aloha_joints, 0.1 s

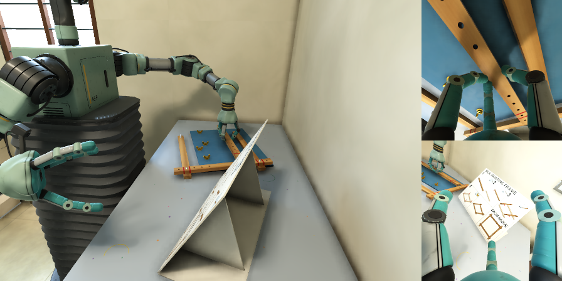R joints -36 27 64 132 -82 71 -155, 295 -396 244, 86 50 -7, 50 -86 -4, 142, tips 0 -82 147, 71 41 147, -71 41 147. L joints 87 39 -105 83 -116 86 35, 556 261 44, 0 0 -100, 96 28 0, 21, tips 0 27 146, 6 -13 141, -7 -13 141. Torso joints 381. Base. Camera 583 -795 500, -9 91 -41, 99 11 1
[1.523, 0.685, -1.834, 1.452, -2.019, 1.510, 0.615, 0.15, 0.000, 0.027, 0.146, 0.006, -0.013, 0.141, -0.007, -0.013, 0.141, -0.620, 0.479, 1.122, 2.304, -1.438, 1.238, -2.710, 1.00, 0.000, -0.082, 0.147, 0.071, 0.041, 0.147, -0.071, 0.041, 0.147, 0.381, 0.000, 0.000, 0.000]

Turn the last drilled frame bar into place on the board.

[1.581, 0.716, -1.856, 1.486, -1.993, 1.534, 0.424, 0.05, 0.000, -0.001, 0.133, -0.006, 0.003, 0.130, 0.004, 0.002, 0.130, -0.620, 0.479, 1.122, 2.304, -1.438, 1.238, -2.710, 1.00, 0.000, -0.082, 0.147, 0.071, 0.041, 0.147, -0.071, 0.041, 0.147, 0.381, 0.000, 0.000, 0.000]
